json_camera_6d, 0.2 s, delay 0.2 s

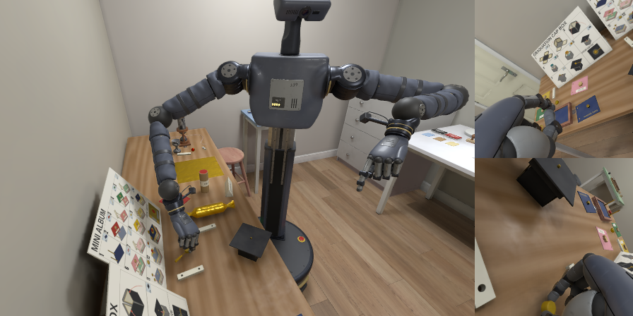R -179 324 840, -15 94 29, 81 29 -51, 4, tips 15 34 124, 16 61 125, 6 44 70, -10 40 62, -21 40 56. L 378 72 639, 0 96 27, 77 -17 61, 0, tips 33 -78 95, 29 -110 121, 5 -40 64, -9 -38 59, -21 -38 54. Base. Camera 711, 0 -87 -49
{"right": {"position": [-0.179, 0.324, 0.840], "rotation": [0.568, -0.157, 0.808, 0.809, 0.288, -0.513], "gripper": 0.004, "thumb": [0.015, 0.034, 0.124], "index": [0.016, 0.061, 0.125], "middle": [0.006, 0.044, 0.070], "ring": [-0.010, 0.040, 0.062], "little": [-0.021, 0.040, 0.056]}, "left": {"position": [0.378, 0.072, 0.639], "rotation": [-0.635, -0.209, 0.744, 0.773, -0.169, 0.611], "gripper": 0.000, "thumb": [0.033, -0.078, 0.095], "index": [0.029, -0.110, 0.121], "middle": [0.005, -0.040, 0.064], "ring": [-0.009, -0.038, 0.059], "little": [-0.021, -0.038, 0.054]}, "base": [0.000, 0.000, 0.000]}

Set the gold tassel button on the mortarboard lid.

{"right": {"position": [-0.179, 0.304, 0.829], "rotation": [0.568, -0.157, 0.808, 0.809, 0.288, -0.513], "gripper": 0.000, "thumb": [0.016, 0.044, 0.121], "index": [0.016, 0.051, 0.122], "middle": [0.006, 0.044, 0.066], "ring": [-0.010, 0.041, 0.058], "little": [-0.021, 0.041, 0.053]}, "left": {"position": [0.378, 0.072, 0.639], "rotation": [-0.635, -0.209, 0.744, 0.773, -0.169, 0.612], "gripper": 0.000, "thumb": [0.033, -0.078, 0.095], "index": [0.028, -0.110, 0.121], "middle": [0.005, -0.040, 0.064], "ring": [-0.009, -0.037, 0.059], "little": [-0.022, -0.038, 0.054]}, "base": [0.000, 0.000, 0.000]}
